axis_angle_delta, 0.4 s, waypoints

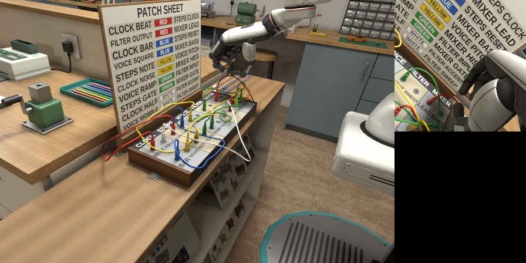R 575 13 134, 21 -8 -97, 96 18 20, 8, tips 25 46 154, 25 87 156, 9 62 105, -14 57 94, -30 55 85. Base. Camera 245 830 421, 40 -76 -51, -87 -50 6

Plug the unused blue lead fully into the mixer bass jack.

position: 4.3 -13.8 -3.2; rotation: 0.94 0.24 -0.24 23.9; gripper: 0.7; thumb: 0.0 0.0 0.0; index: 0.0 0.0 0.0; middle: 0.0 0.0 0.0; ring: 0.0 0.0 0.0; little: 0.0 0.0 0.0
base: 0.0 0.0 0.0
